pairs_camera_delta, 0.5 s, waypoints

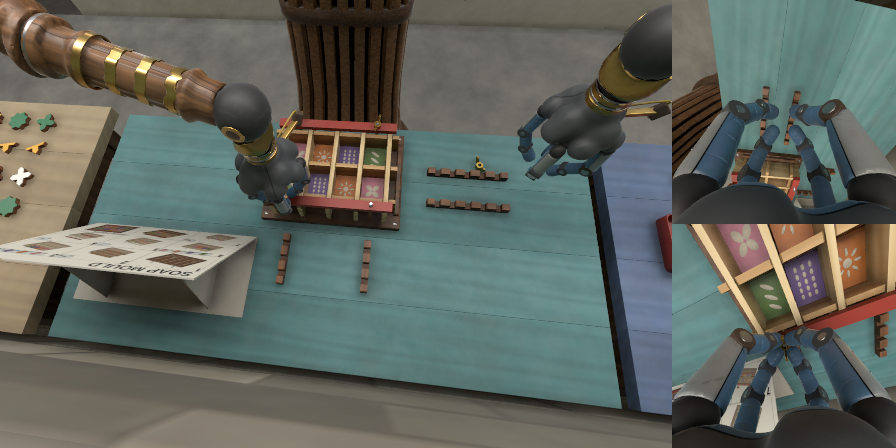R -118 -64 749, 5 34 94, 27 90 -34, 12, tips 0 -15 178, 17 -2 178, 2 16 178, -14 1 178. L 411 -124 672, 6 33 94, 74 62 -27, 28, tips 0 24 179, 24 0 179, 0 -23 179, -24 0 179. Base. Camera 1604, -6 -33 -94

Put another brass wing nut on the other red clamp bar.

R: position x=+0 y=+1 z=+1 rotation rx=+3.6 ry=+20.1 rz=+55.6 grip=-12 thumb thumb_x=+0 thumb_y=+7 thumb_z=-4 index index_x=-11 index_y=+2 index_z=-5 middle middle_x=-2 middle_y=-11 middle_z=-6 ring ring_x=+9 ring_y=-2 ring_z=-5 | L: position x=+0 y=+0 z=+0 grip=+1 thumb thumb_x=+0 thumb_y=+0 thumb_z=+0 index index_x=+1 index_y=+0 index_z=+0 middle middle_x=+0 middle_y=+0 middle_z=+0 ring ring_x=+0 ring_y=+0 ring_z=+1 | base forward=+0 left=+0 turn_left=+0.0
